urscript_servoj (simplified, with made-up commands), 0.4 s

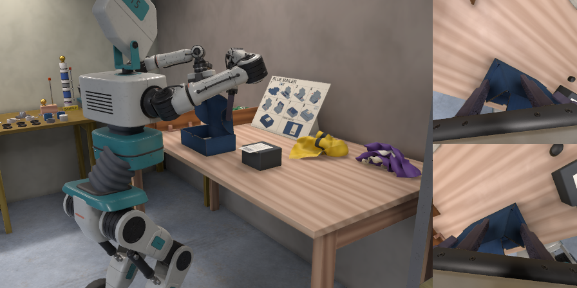R joints 120 46 -105 101 -64 81 -74, 462 -168 167, 6 21 -98, -79 -58 -18, 78. L joints 104 15 -86 68 -71 94 -103, 515 20 168, -6 -21 -98, 37 -91 17, 78. Torso joints 239. Base. Camera -830 -1249 536, 71 64 -29, 66 -75 -2
right: servoj([2.1005, 0.8009, -1.8342, 1.7606, -1.1104, 1.4198, -1.2957])
right: rq_move(100)
left: servoj([1.8065, 0.2607, -1.5004, 1.1900, -1.2312, 1.6361, -1.7911])
left: rq_move(100)
set_torso([0.239])
set_base([0.000, 0.000, 0.0000])

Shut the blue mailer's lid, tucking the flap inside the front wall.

right: servoj([2.0924, 0.8228, -1.8479, 1.9057, -1.1861, 1.3173, -1.1445])
left: servoj([1.7733, 0.3488, -1.5032, 1.4082, -1.2650, 1.5258, -1.6430])
set_base([0.000, 0.000, 0.0003])
